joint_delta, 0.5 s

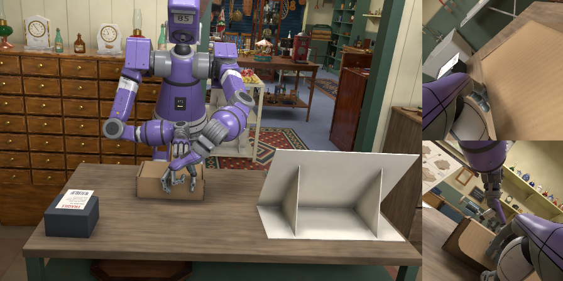R joints 46 20 -81 117 -55 -88 80, 425 23 44, 69 -2 -73, 73 -2 69, 20, tips 15 28 124, 23 65 125, 6 61 123, -10 40 66. L joints 93 12 -66 43 -88 64 113, 639 18 53, 12 1 -99, -9 100 0, 59, tips 14 -10 124, 24 -84 125, 7 -84 125, -10 -40 66. Torso joints 447. Base. Camera 1776 22 630, -94 7 -33, 5 100 7

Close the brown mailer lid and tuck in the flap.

R502499510487521512505502t500499500i501501501m500503502r500500499 L501498501495501500497501t501501500i500500500m500500500r500500500 B500500500
